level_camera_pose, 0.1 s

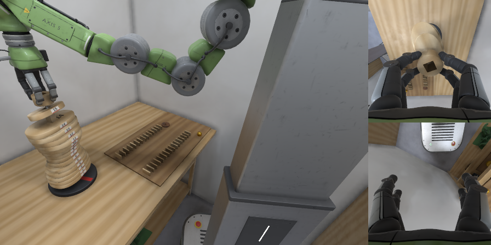R 456 437 695, 0 100 0, -100 0 5, 126, tips 18 -74 147, 18 74 147, -18 74 147, -18 -74 147. L -428 253 501, 1 100 0, -83 1 56, 32, tips 19 25 146, 18 -23 146, -18 -24 146, -18 26 146. Base. Camera 637, 4 53 85, 100 -8 0
R614609424500600500400500505126t500500500i500500500m500500500r500500500 L393563375501600500417501556032t500500500i500500500m500500500r500500500 B500500500

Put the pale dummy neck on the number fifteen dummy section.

L393565375501600500418501557018t499480492i501530488m501531487r501469487
